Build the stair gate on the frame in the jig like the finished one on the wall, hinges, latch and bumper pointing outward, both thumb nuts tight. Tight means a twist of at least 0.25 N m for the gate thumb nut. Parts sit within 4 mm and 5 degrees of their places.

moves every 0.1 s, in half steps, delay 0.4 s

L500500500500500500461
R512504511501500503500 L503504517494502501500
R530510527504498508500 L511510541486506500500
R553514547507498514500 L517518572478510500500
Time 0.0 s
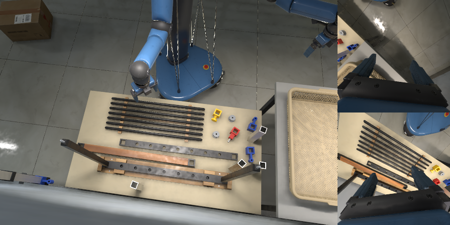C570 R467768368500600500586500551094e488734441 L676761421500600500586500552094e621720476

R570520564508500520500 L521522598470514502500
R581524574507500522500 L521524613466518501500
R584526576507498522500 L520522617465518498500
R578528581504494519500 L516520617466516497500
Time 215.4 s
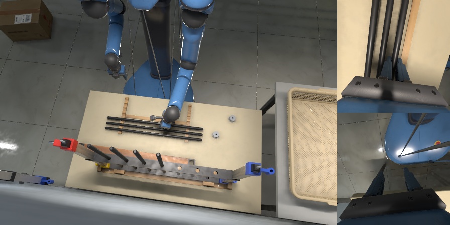C570 R417847434501600507600500493054e422776509 L483845355472596504515500599015e523798428

L513418458472524503500
L515422457470524502500
L515422457468522500500
L516422455469520499500
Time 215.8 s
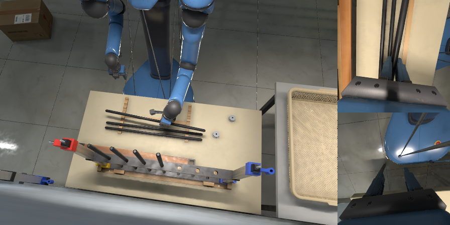C570 R417847434501600507600500493054e422776509 L485825349471595495528514595015e522798424

L518420455468520498500
L521418454466520497500
L522416457467518495500
L522416457467518495500
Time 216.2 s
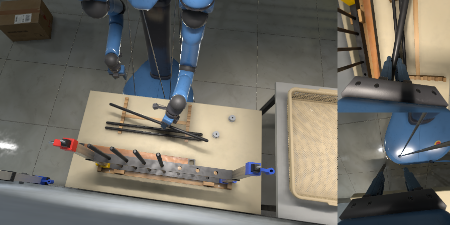C570 R417847434501600507600500493054e422776509 L489808340469592478544535583015e521797418

L522412457467516492500
L523410458465514491500
L524408461465514491500
L524406461466514489500
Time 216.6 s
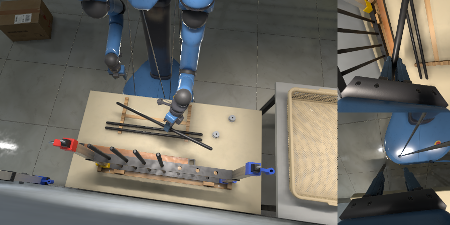C570 R417847434501600507600500493054e422775509 L493789330467585460557552563015e521795410

L523402462465512488500
L523402465465510488500
L522400467466510487500
L521398468467510485500
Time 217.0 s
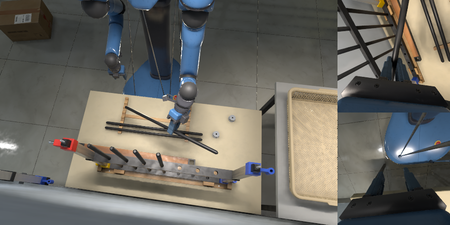C570 R417847434501600507600500493054e422775509 L499769320468575442569560541015e522791398

L519396472467508485500
L518394473465508484500
L517392475466508482500
L513390477467508480500
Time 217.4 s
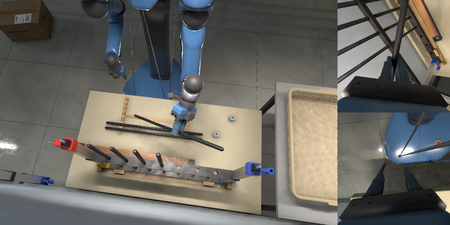C570 R417847434501600507600500493054e422775509 L504746313471561426578560518015e523785386

L508388477467508480500
L505388475467506480500
L502386472468506479500
L500386468472506477500
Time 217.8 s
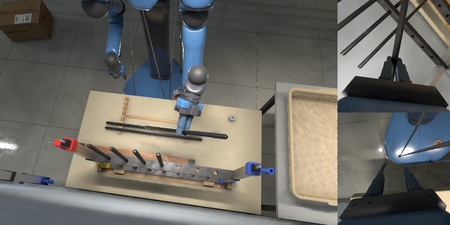C570 R417847434501600507600500493054e422775509 L508719306473542413588548496015e524775372

L496392456475504473500
L490404443478500471500
L489438430488496471500
L489470423497494472500
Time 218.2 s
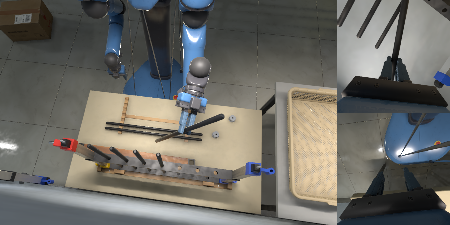C570 R417847434501600507600500493054e422775509 L508697300475528407594531484015e523761359

L492498432503494478500
L496514452504496486500
L500512478504498493500
L501504496501498498500
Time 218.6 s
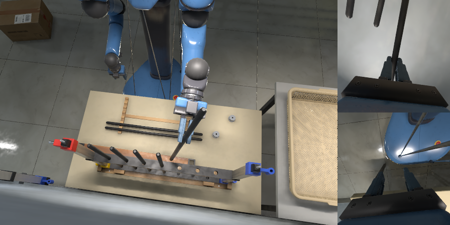C570 R417847434501600507600500493054e422776509 L506682285482524405598506483015e518748352

hold
hold
hold
hold
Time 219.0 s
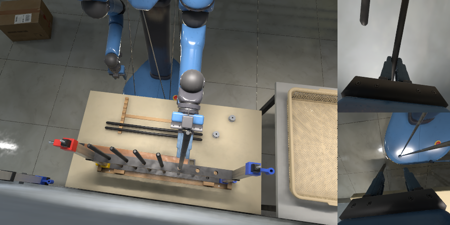C570 R417847434501600507600500493054e422775509 L506684278486528405599500485015e516746351

L500510500
L499520502503500499500
L499524502
L500522500
L500522500
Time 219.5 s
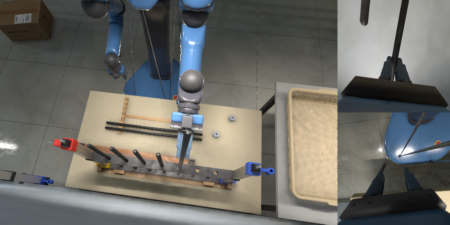C570 R417847434501600507600500493054e422775509 L506685279486527405599500486015e516747352

L499524502
L499528502
L500538500
L500562500
